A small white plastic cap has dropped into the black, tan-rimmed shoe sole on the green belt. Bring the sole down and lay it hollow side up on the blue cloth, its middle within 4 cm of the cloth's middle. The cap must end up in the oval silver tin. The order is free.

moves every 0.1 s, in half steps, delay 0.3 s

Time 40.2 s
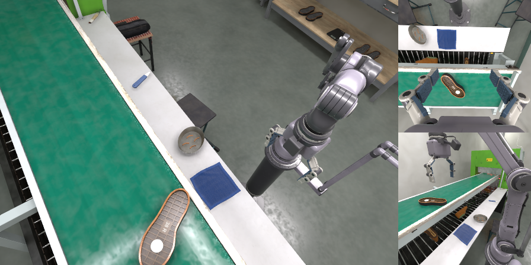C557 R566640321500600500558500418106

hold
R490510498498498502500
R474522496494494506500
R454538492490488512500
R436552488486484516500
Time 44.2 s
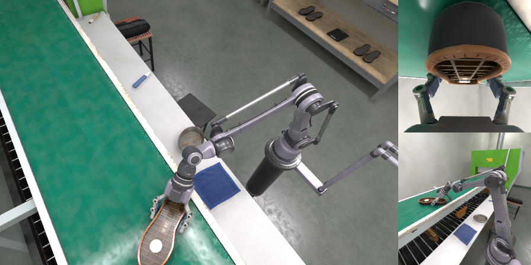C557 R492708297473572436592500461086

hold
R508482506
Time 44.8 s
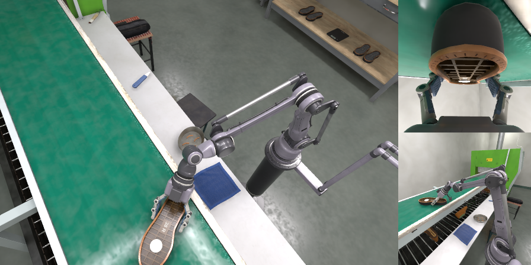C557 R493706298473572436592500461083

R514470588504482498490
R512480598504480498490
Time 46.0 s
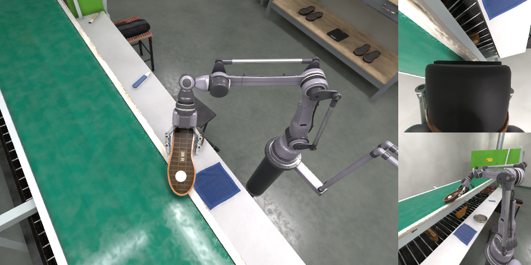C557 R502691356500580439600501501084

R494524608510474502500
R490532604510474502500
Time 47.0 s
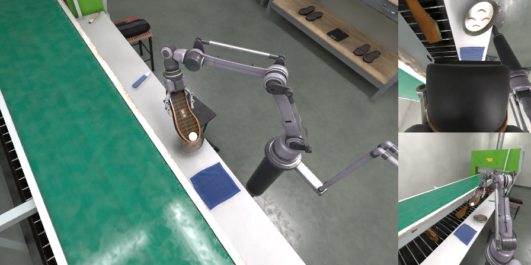C557 R498708411523589460587500549083

R466584554508476508500
R464584550508478508500
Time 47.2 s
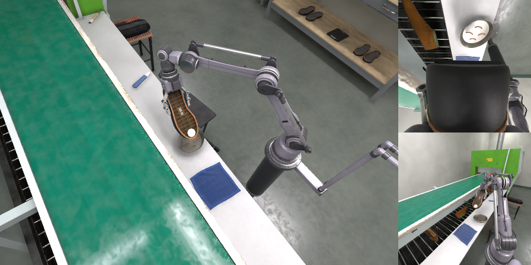C557 R495717420525591465581500558083

R468580548508480506500
R474564536506484506500
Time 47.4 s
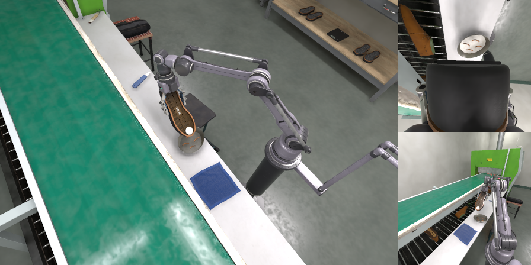C557 R491726426526592470576500565083

R480544526504488504500
R490522514502494502500
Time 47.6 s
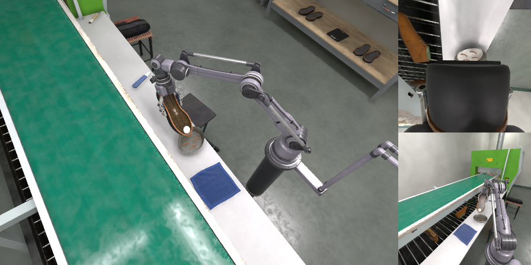C557 R487735432525593475570500572083

hold
R500498500
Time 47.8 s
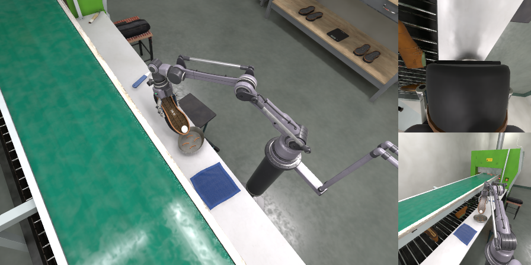C557 R484743436525595479565500576083

hold
R502496498
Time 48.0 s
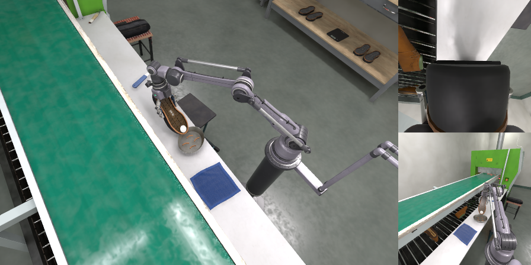C557 R483746438525595480563500578083

R516486488504500506500
R532474478510502514500
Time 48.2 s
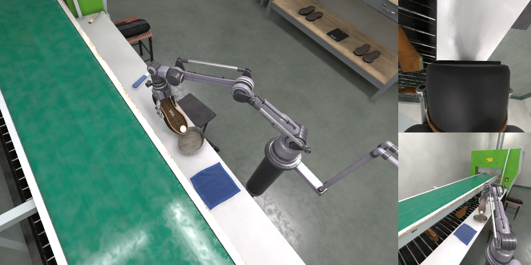C557 R483746438524595480563500578083

R540470470518504522500
R544472468522504524500
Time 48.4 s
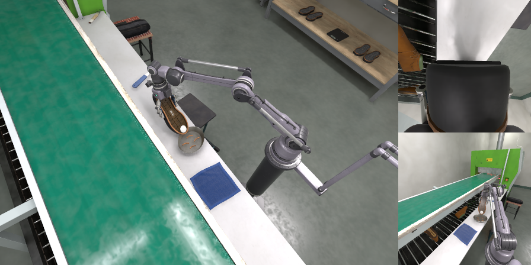C557 R483746438524595481563500578083

R540480470524502526500
R536486474522502528500
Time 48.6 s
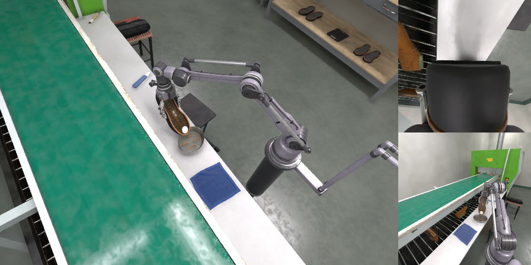C557 R488743435517597485564500577083

R534490474522502528500
R534494474524504526500
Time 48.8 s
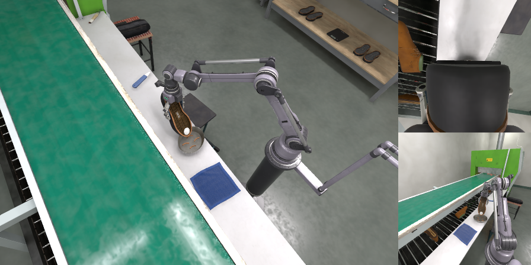C557 R491741432509599492564500577083

R534498472524504526500
R534498472524502528500
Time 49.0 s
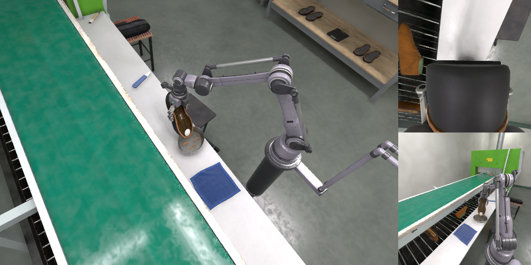C557 R496739428495600503565500576083

R534500472524502526500
R532502472522504524500
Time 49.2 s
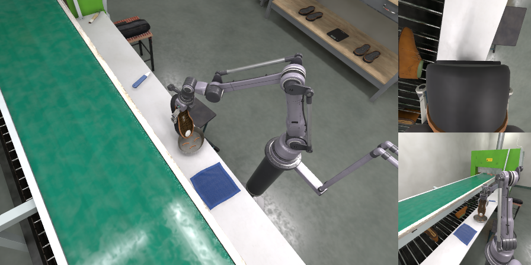C557 R500739425485598513566500575083

R526502476518502520500
R518500484512502514500
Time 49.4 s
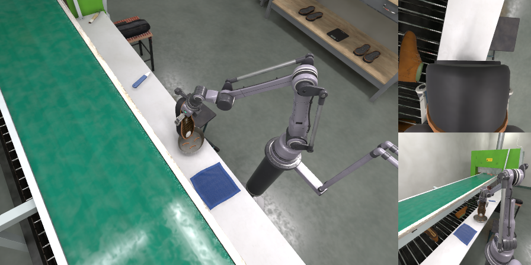C557 R504739422475594522567500575083

R510500492506500508500
R504500496502500502500
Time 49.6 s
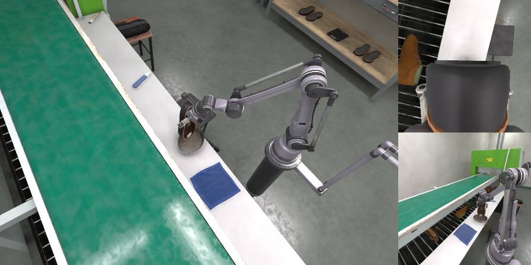C557 R507739419467589531568500574083

hold
hold
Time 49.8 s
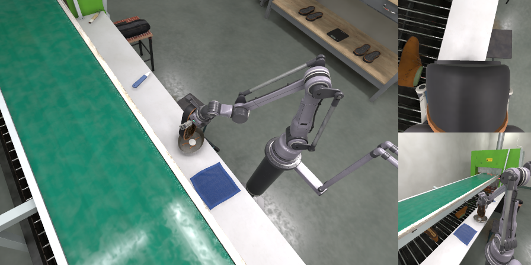C557 R509739418463586534568500573083

R508484486496500494500
R520472470490500488500
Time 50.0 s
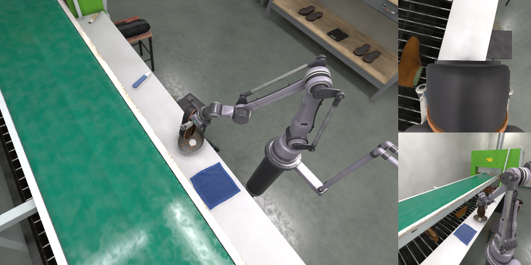C557 R509739417462586535568500573083

R532474450484500482500
R538482436480500478500
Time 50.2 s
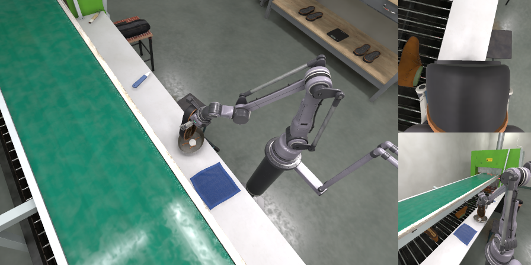C557 R509739417463586534568500573083

R544492428476500476500
R548502424476500474500
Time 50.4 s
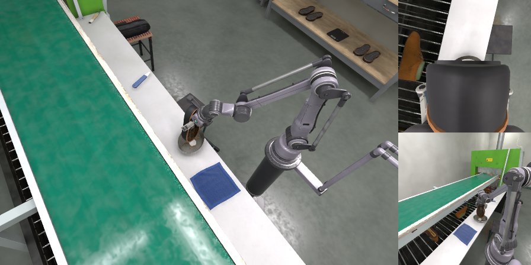C557 R511736414467589531568500573083

R548510422476498474500
R548516422474500474500
